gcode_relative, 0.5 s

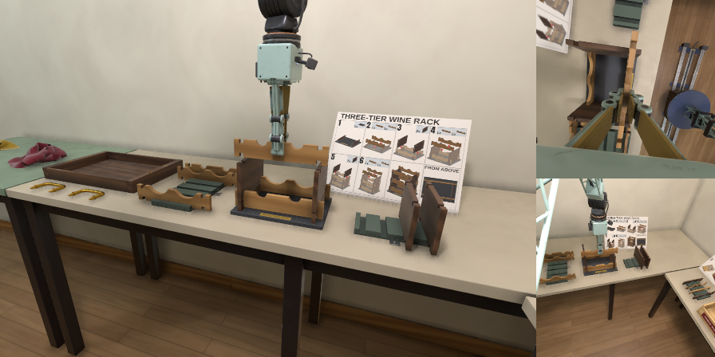R 783 -308 211, 0 0 -100, -100 -1 0, 11. Base. Camera 80 -531 377, 89 32 -33, 34 -94 1

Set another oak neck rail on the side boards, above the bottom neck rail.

G91 G1 X-0.7 Y0.3 Z-12.1 A0.0 B0.0 C0.0 S0.0
